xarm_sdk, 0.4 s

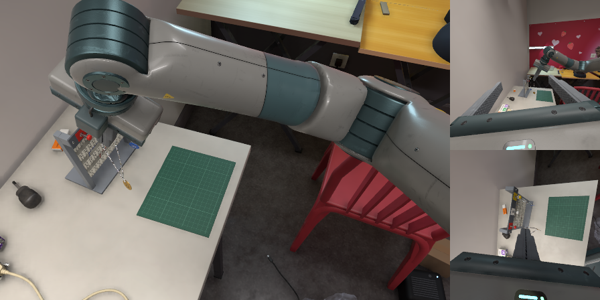R 684 -411 214, 44 -11 -89, -90 -9 -43, 1. L 593 47 392, 37 -93 -7, -92 -37 12, 128. Camera 357 -200 640, 27 -52 -81, -89 -46 0
right.set_servo_cartesian([684.3, -411.3, 214.1, -154.4, -8.1, -88.4])
right.set_gripper_position(5)
left.set_servo_cartesian([592.8, 47.5, 392.3, 120.9, -81.9, -9.0])
left.set_gripper_position(850)

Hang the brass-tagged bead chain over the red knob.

right.set_servo_cartesian([702.5, -410.0, 214.1, -154.3, -7.6, -88.4])
right.set_gripper_position(1)
left.set_servo_cartesian([592.8, 47.3, 392.3, 120.5, -82.0, -8.7])
